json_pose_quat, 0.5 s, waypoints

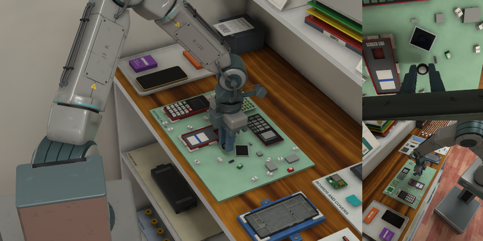R 307 -395 52, -1 0 -100, -96 -28 0, 21. Base. Camera -818 -54 1094, 76 -15 -64, -19 -98 0
{"arm": {"position": [0.307, -0.395, 0.052], "rotation": [0.001, 0.799, -0.602, -0.003], "gripper": 0.021}, "base": [0.000, 0.000, 0.000]}

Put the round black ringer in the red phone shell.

{"arm": {"position": [0.398, -0.398, 0.045], "rotation": [0.000, 0.799, -0.601, 0.000], "gripper": 0.017}}
